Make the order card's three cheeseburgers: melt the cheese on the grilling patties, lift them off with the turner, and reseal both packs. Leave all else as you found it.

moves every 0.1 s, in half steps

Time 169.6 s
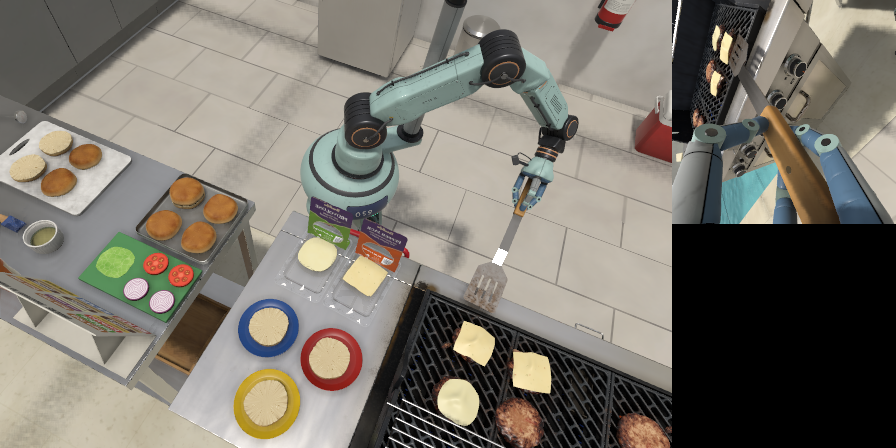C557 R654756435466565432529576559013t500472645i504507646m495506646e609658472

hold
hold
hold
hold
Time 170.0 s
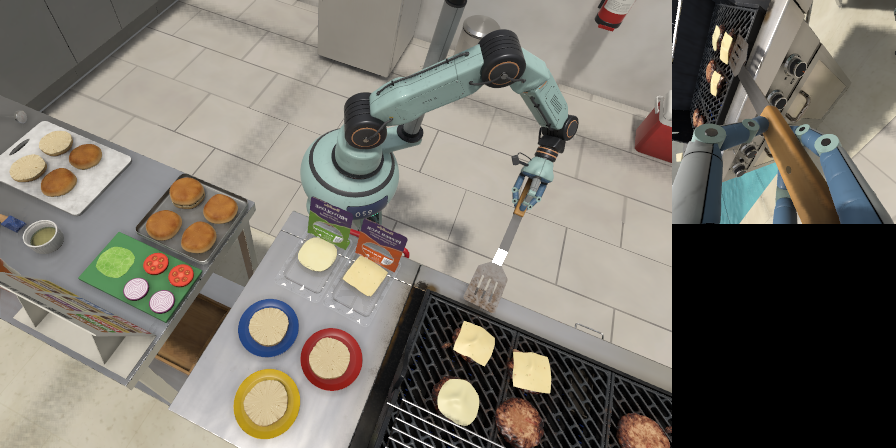C557 R654756435466565432529576559013t500472645i504507646m495506646e609658472

hold
hold
hold
hold
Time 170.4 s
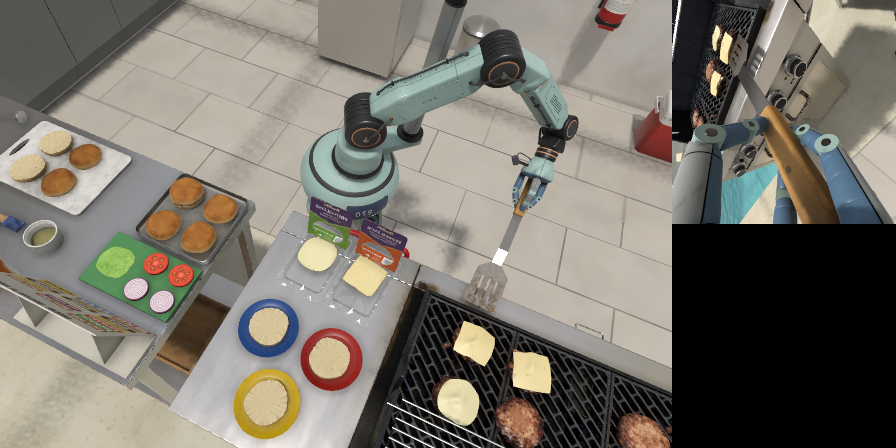C557 R654756435466565432529576559013t500472645i504507646m495506646e609658472

hold
hold
hold
hold
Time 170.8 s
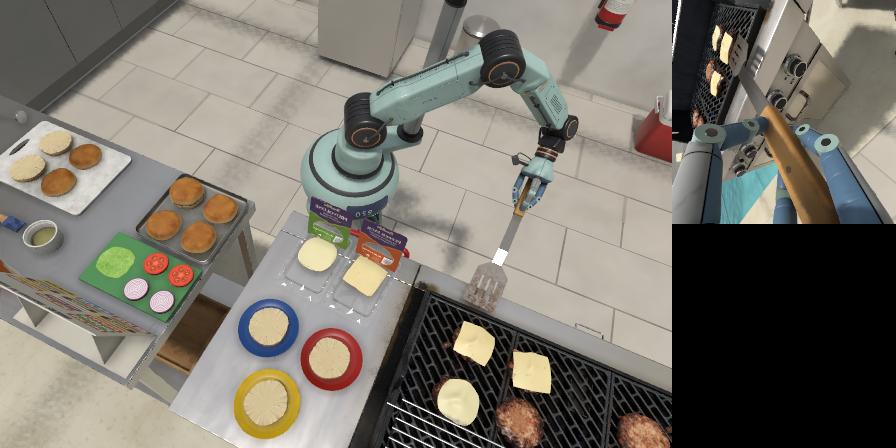C557 R654756435466565432529576559013t500472645i504507646m495506646e609658472

hold
hold
hold
hold
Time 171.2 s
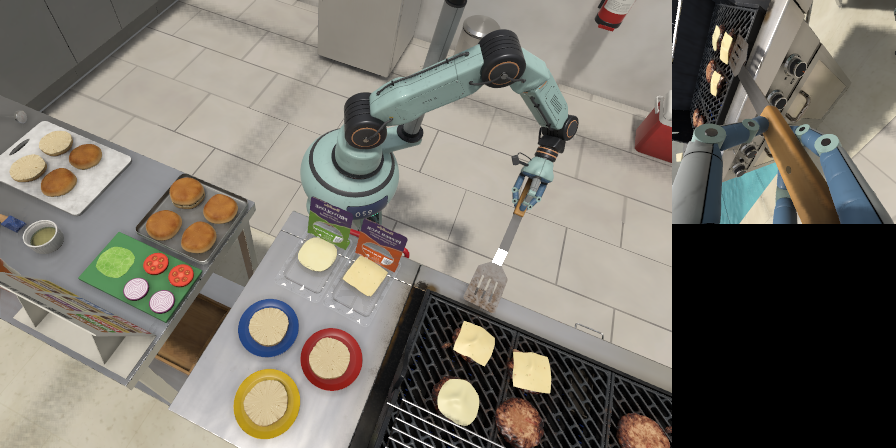C557 R654756435466565432529576559013t500472645i504507646m495506646e609658472

hold
hold
hold
hold
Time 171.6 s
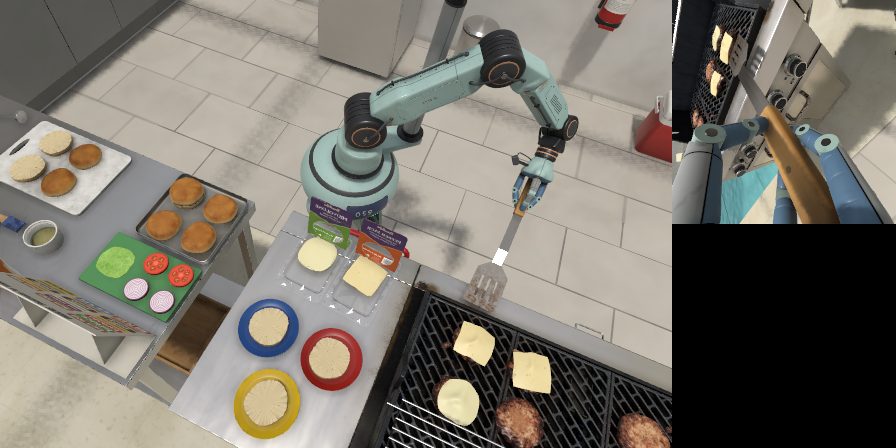C557 R654756435466565432529576559013t500472645i504507646m495506646e609658472

hold
hold
hold
hold
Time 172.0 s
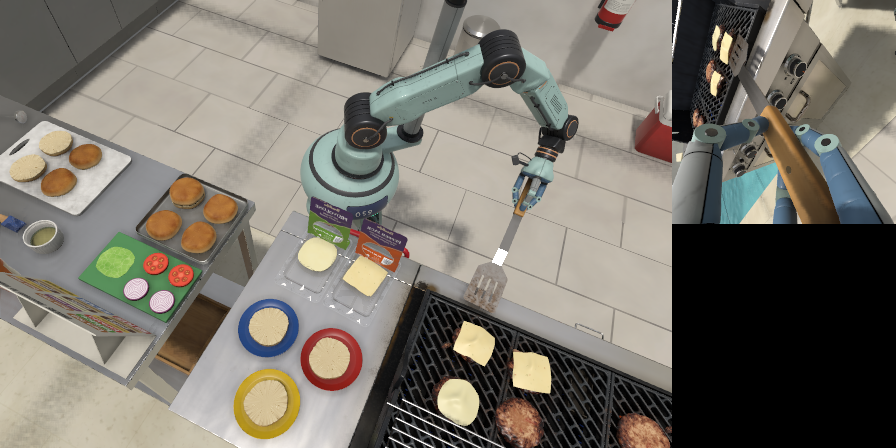C557 R654756435466565432529576559013t500472645i504507646m495506646e609658472

hold
hold
hold
hold
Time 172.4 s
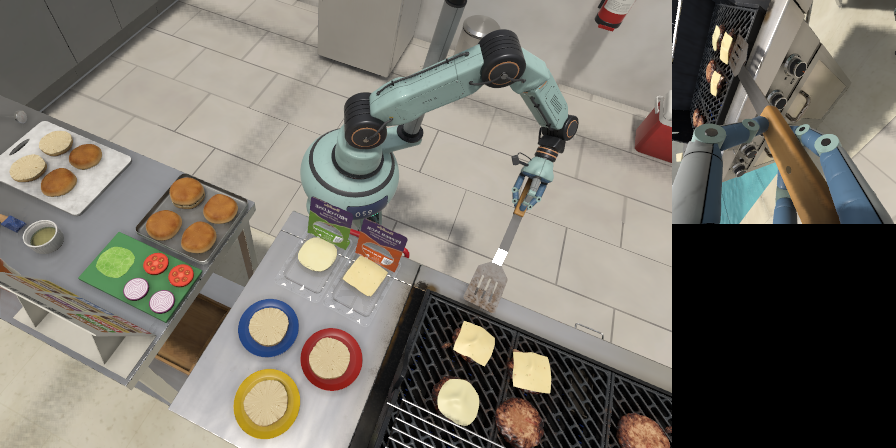C557 R654756435466565432529576559013t500472645i504507646m495506646e609658472

hold
hold
hold
hold
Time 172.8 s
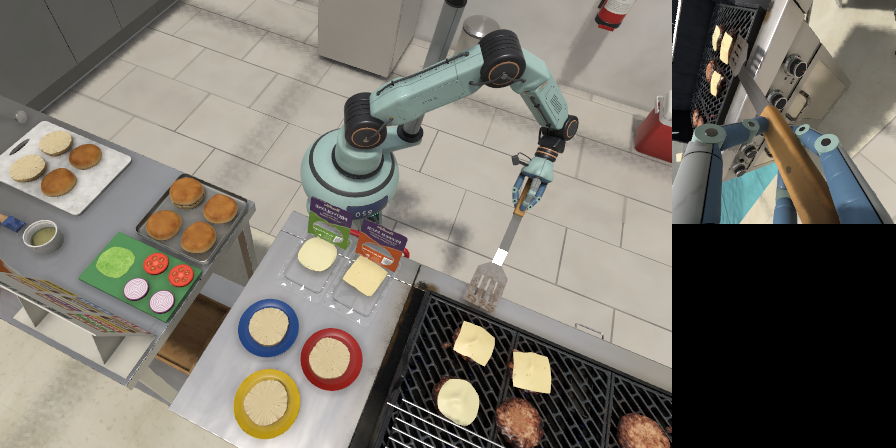C557 R654756435466565432529576559013t500472645i504507646m495506646e609658472

hold
hold
hold
hold
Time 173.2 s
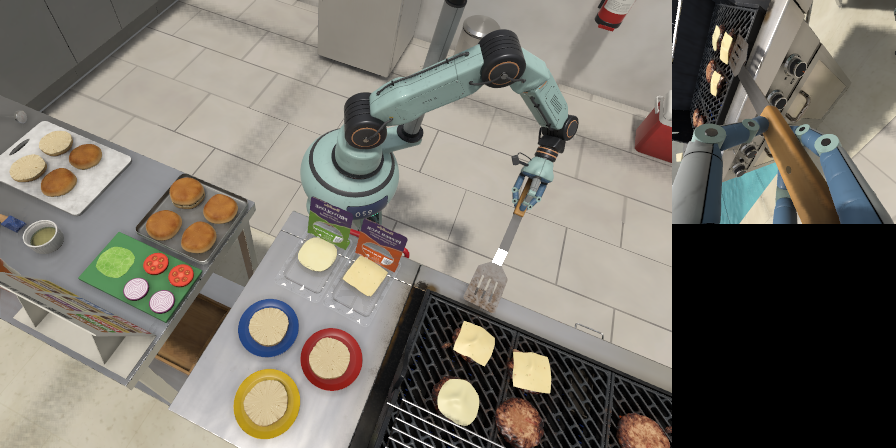C557 R654756435466565432529576559013t500472645i504507646m495506646e609658472

hold
hold
hold
hold
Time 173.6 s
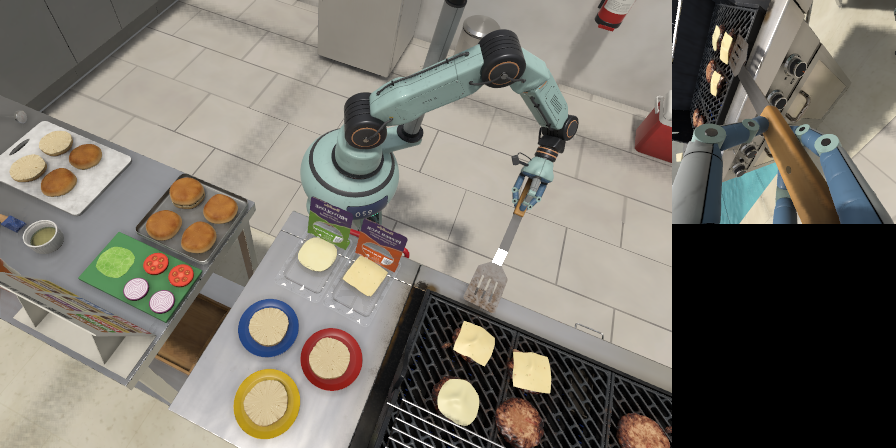C557 R654756435466565432529576559013t500472645i504507646m495506646e609658472

hold
hold
hold
hold
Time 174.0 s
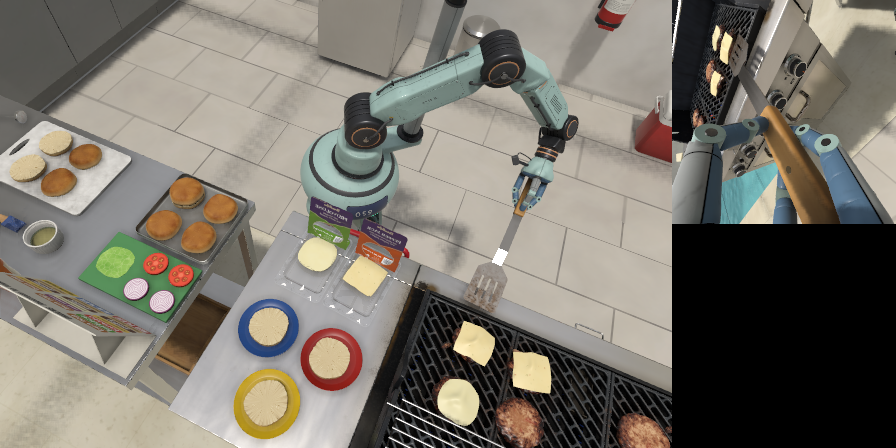C557 R654756435466565432529576559013t500472645i504507646m495506646e609658472

hold
hold
hold
hold
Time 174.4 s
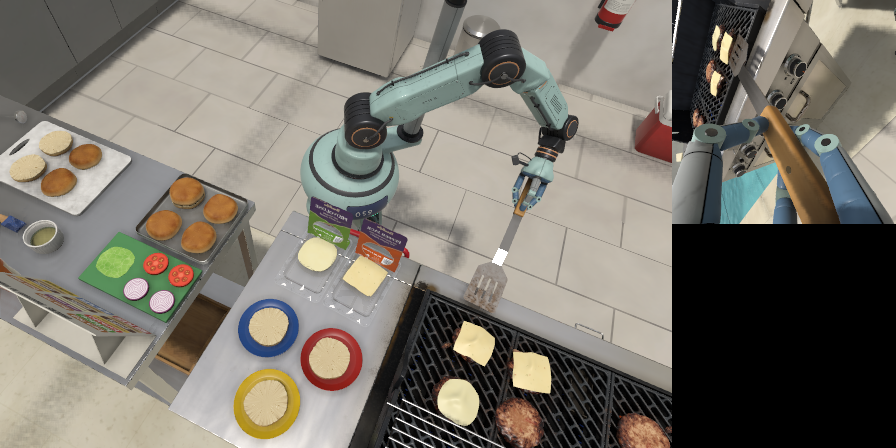C557 R654756435466565432529576559013t500472645i504507646m495506646e609658472

hold
hold
hold
hold
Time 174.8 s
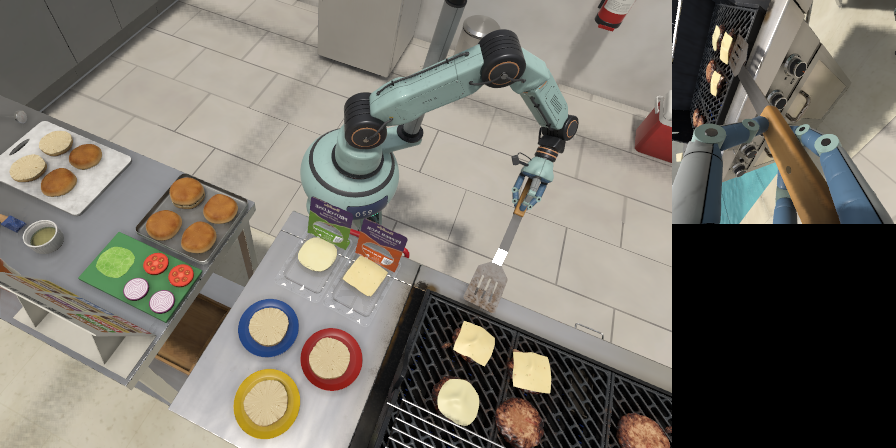C557 R654756435466565432529576559013t500472645i504507646m495506646e609658472

hold
hold
hold
hold
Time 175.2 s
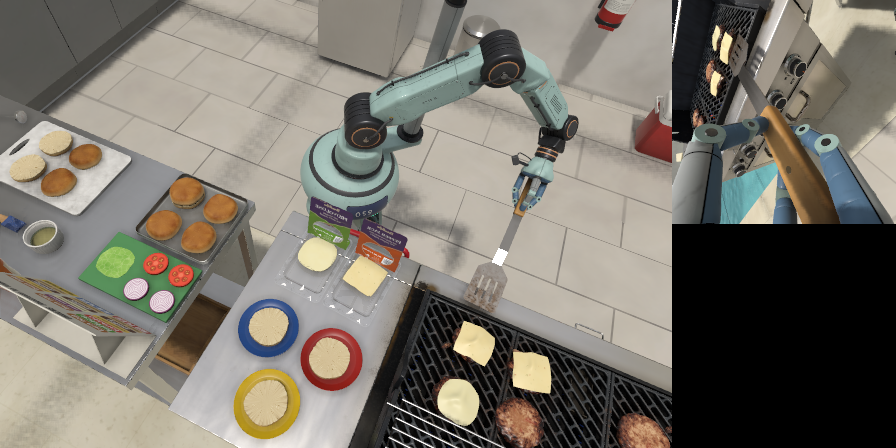C557 R654756435466565432529576559013t500472645i504507646m495506646e609658472

hold
hold
hold
hold
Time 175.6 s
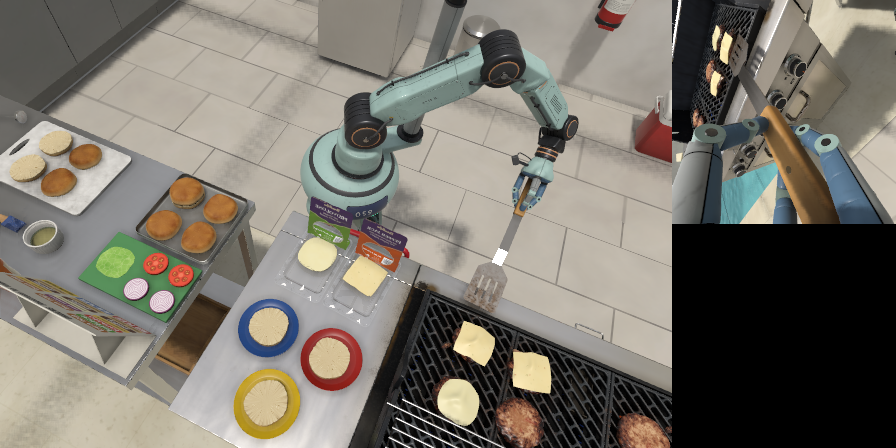C557 R654756435466565432529576559013t500472645i504507646m495506646e609658472

hold
hold
hold
hold
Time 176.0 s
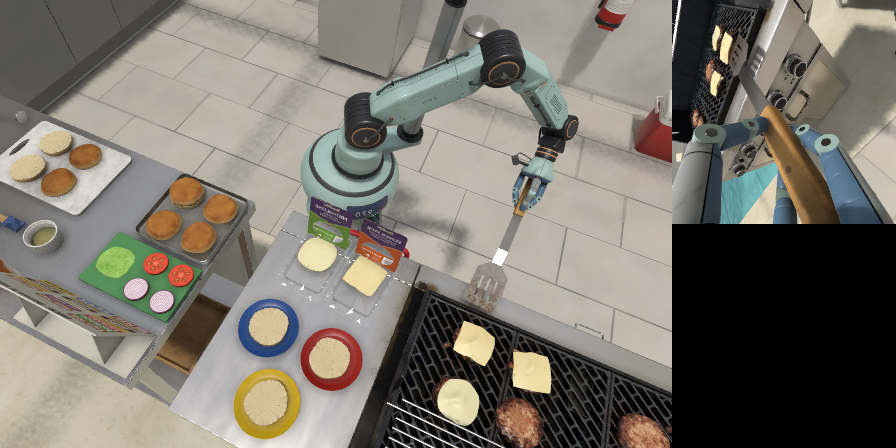C557 R654756435466565432529576559013t500472645i504507646m495506646e609658472

hold
hold
hold
hold
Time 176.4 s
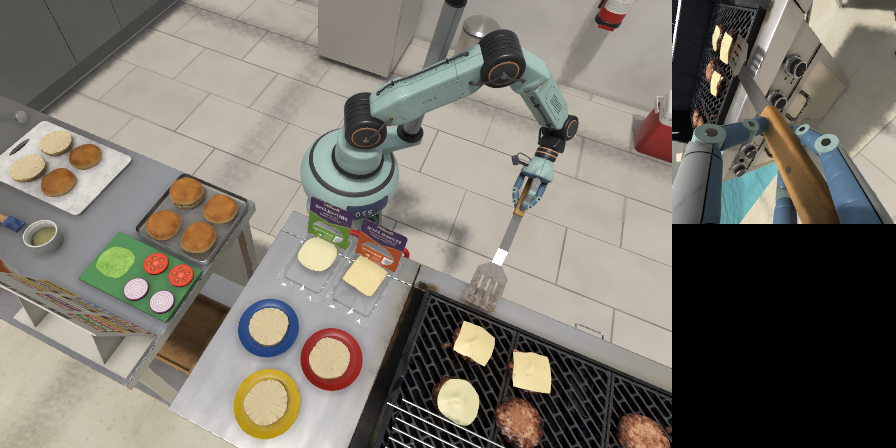C557 R654756435466565432529576559013t500472645i504507646m495506646e609658472

hold
hold
hold
hold
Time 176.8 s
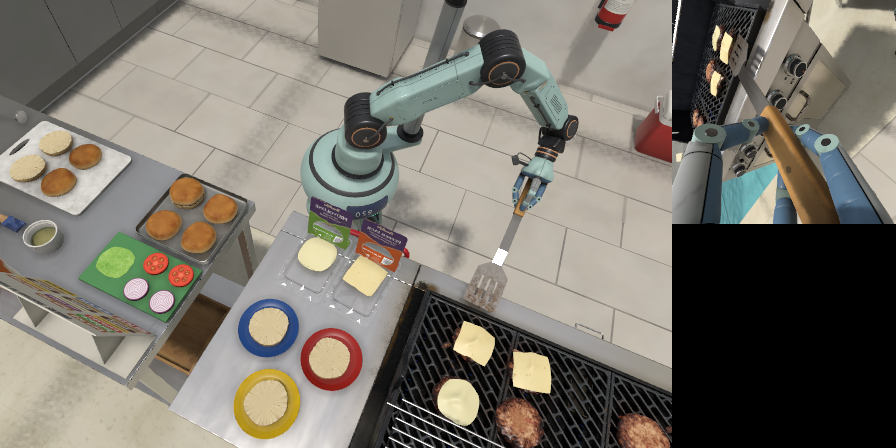C557 R654756435466565432529576559013t500472645i504507646m495506646e609658472

hold
hold
hold
hold
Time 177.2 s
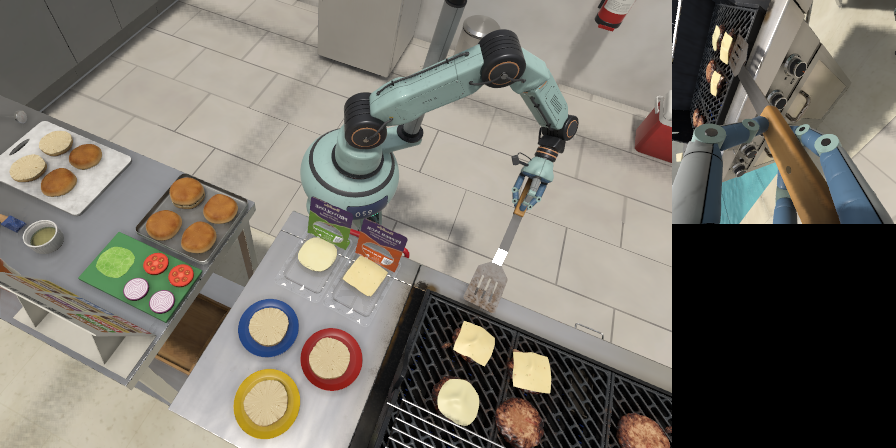C557 R654756435466565432529576559013t500472645i504507646m495506646e609658472

hold
hold
hold
hold
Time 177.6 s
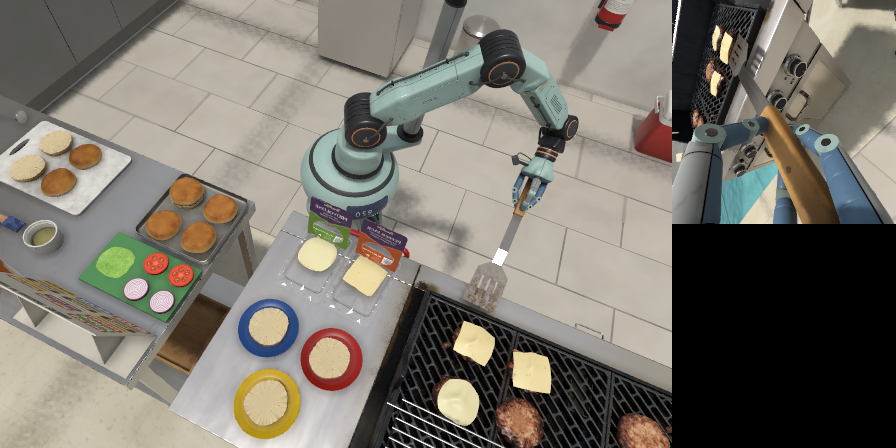C557 R654756435466565432529576559013t500472645i504507646m495506646e609658472

hold
hold
hold
hold
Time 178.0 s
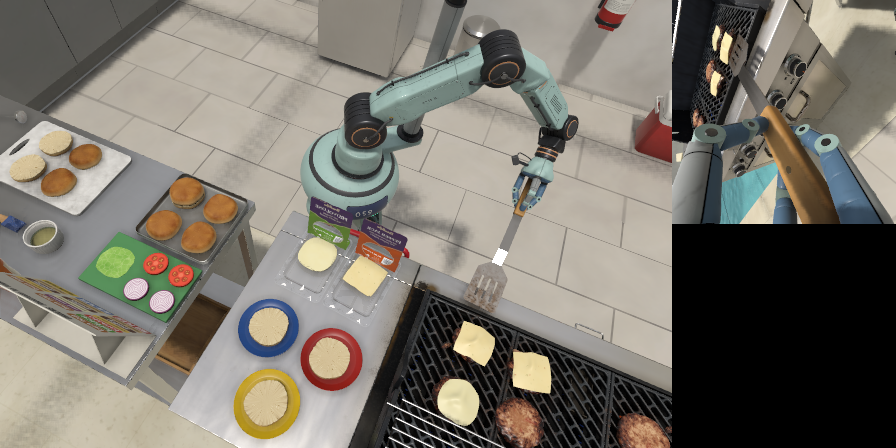C557 R654756435466565432529576559013t500472645i504507646m495506646e609658472

hold
hold
hold
hold
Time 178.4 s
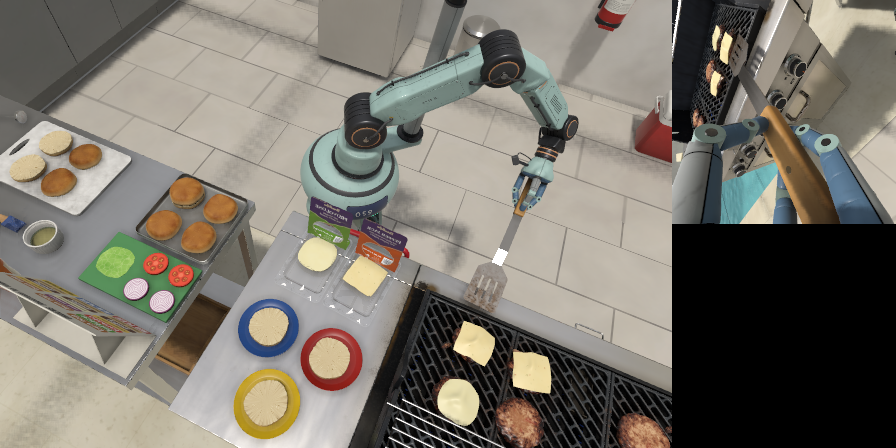C557 R654756435466565432529576559013t500472645i504507646m495506646e609658472

hold
hold
hold
hold
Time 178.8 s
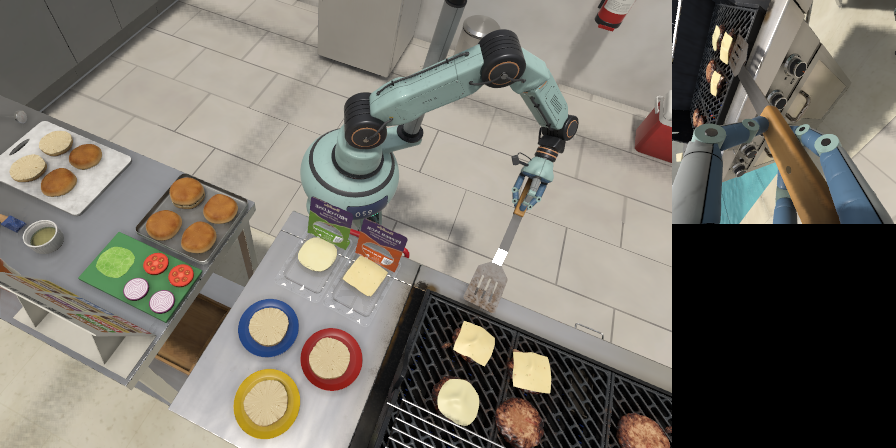C557 R654756435466565432529576559013t500472645i504507646m495506646e609658472

hold
hold
hold
hold
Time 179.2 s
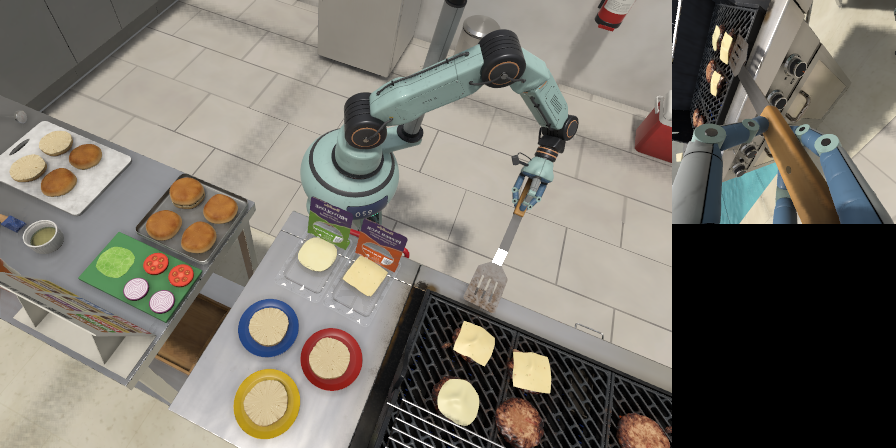C557 R654756435466565432529576559013t500472645i504507646m495506646e609658472

hold
hold
hold
hold
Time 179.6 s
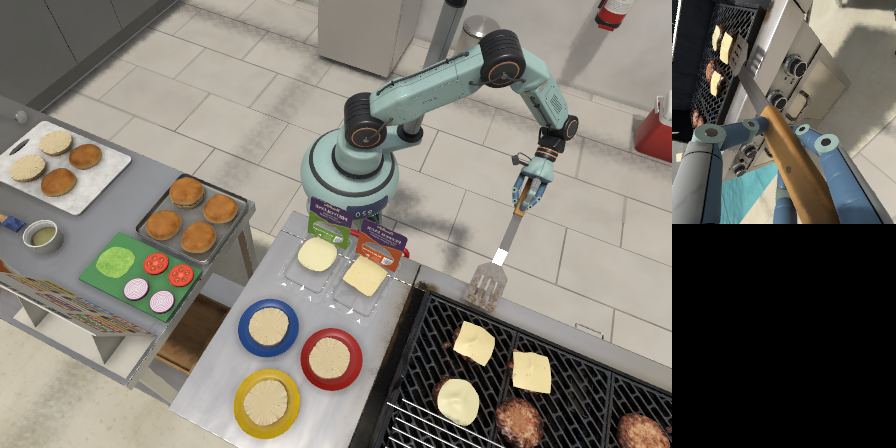C557 R654756435466565432529576559013t500472645i504507646m495506646e609658472

hold
hold
hold
hold
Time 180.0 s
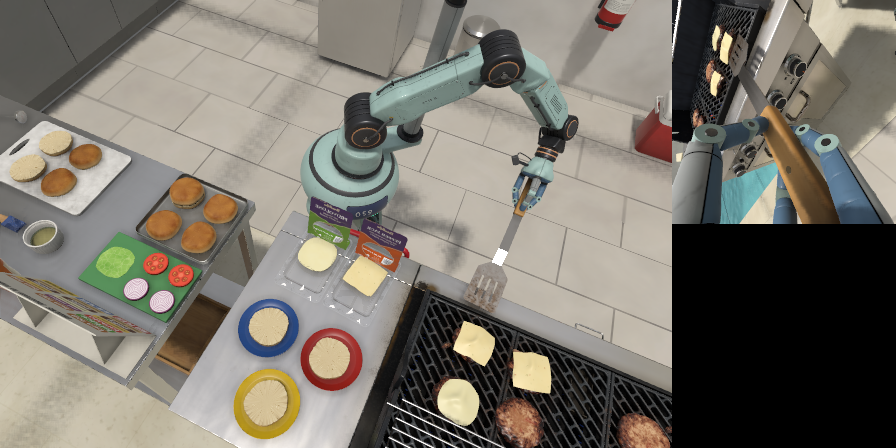C557 R654756435466565432529576559013t500472645i504507646m495506646e609658472

hold
hold
hold
hold
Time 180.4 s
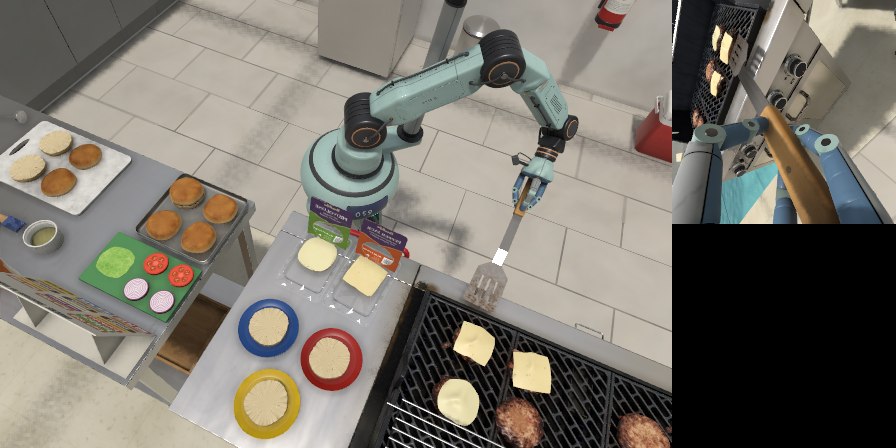C557 R654756435466565432529576559013t500472645i504507646m495506646e609658472

hold
hold
hold
hold
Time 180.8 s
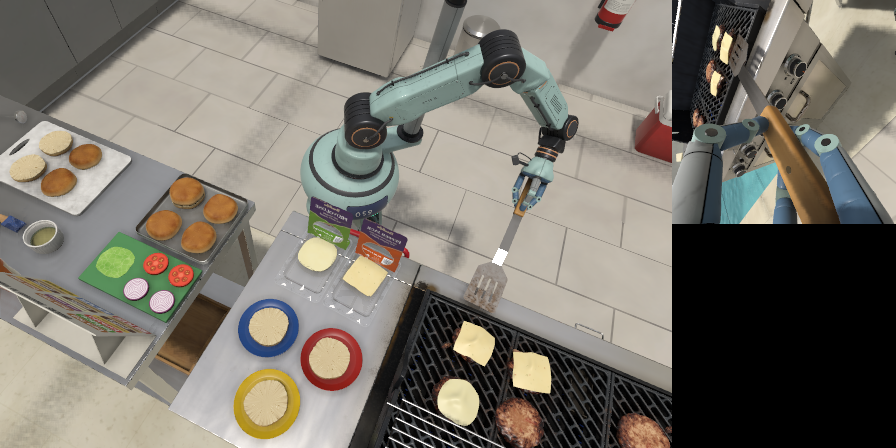C557 R654756435466565432529576559013t500472645i504507646m495506646e609658472

hold
hold
hold
hold
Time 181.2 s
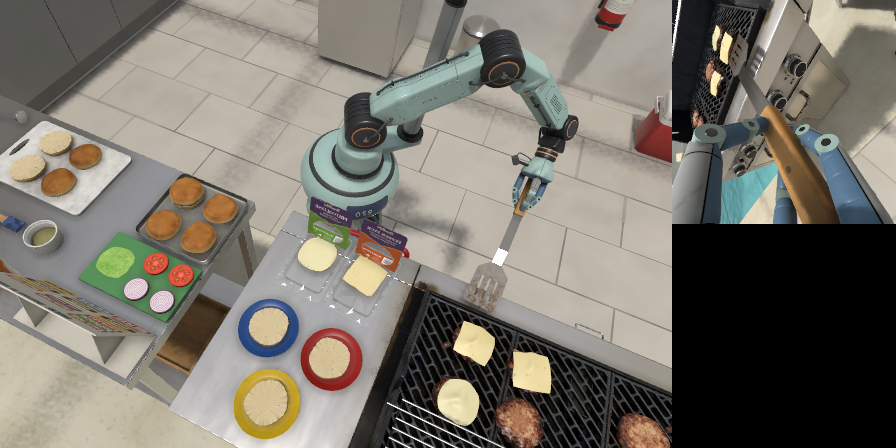C557 R654756435466565432529576559013t500472645i504507646m495506646e609658472

hold
hold
hold
hold
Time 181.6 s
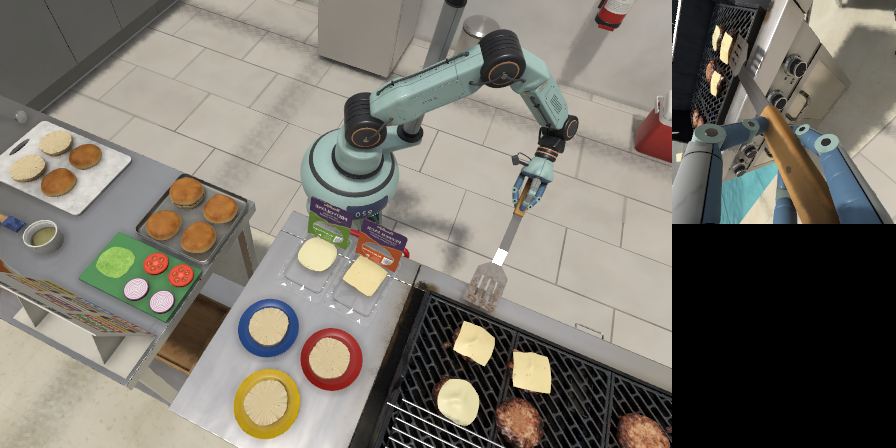C557 R654756435466565432529576559013t500472645i504507646m495506646e609658472

hold
hold
hold
hold
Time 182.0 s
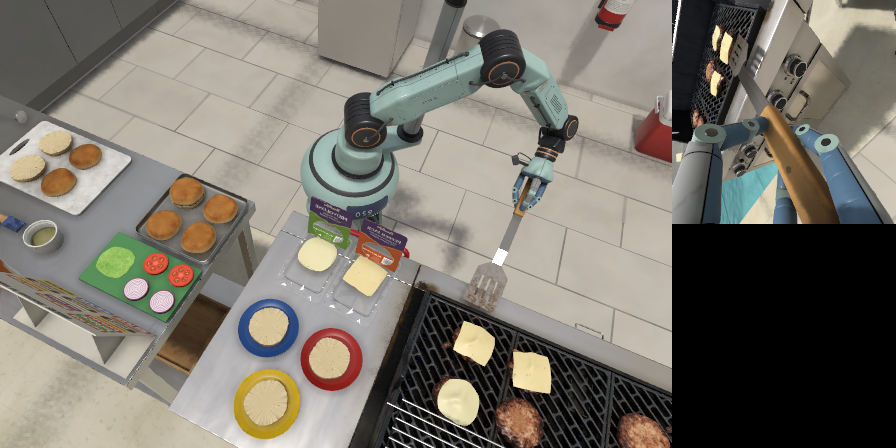C557 R654756435466565432529576559013t500472645i504507646m495506646e609658472

hold
hold
hold
hold
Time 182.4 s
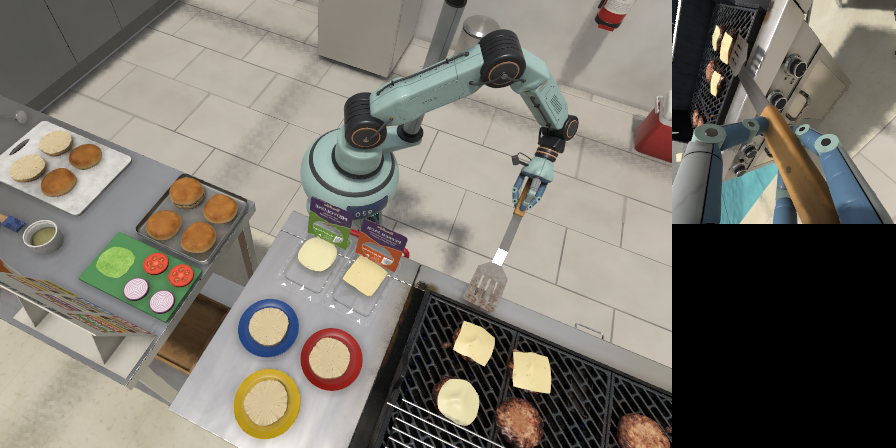C557 R654756435466565432529576559013t500472645i504507646m495506646e609658472

hold
hold
hold
hold
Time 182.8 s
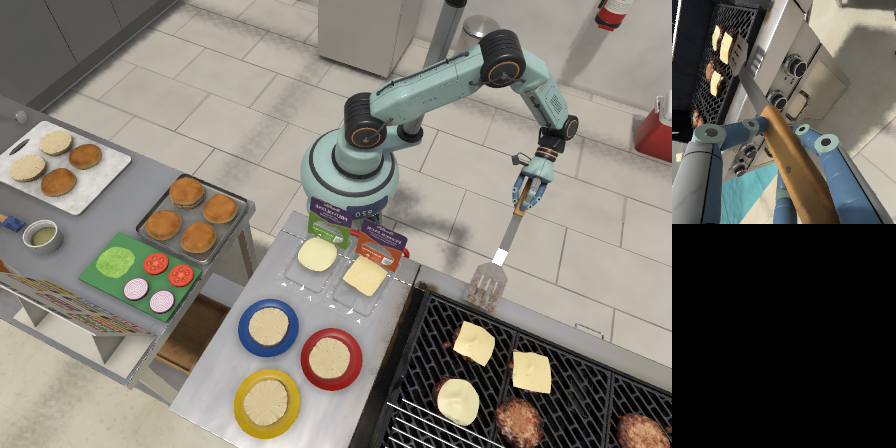C557 R654756435466565432529576559013t500472645i504507646m495506646e609658472

hold
hold
hold
hold
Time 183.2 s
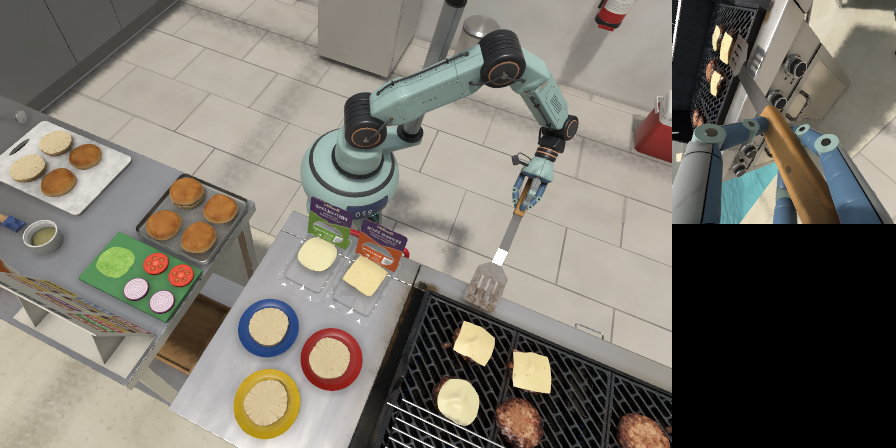C557 R654756435466565432529576559013t500472645i504507646m495506646e609658472

hold
hold
hold
hold
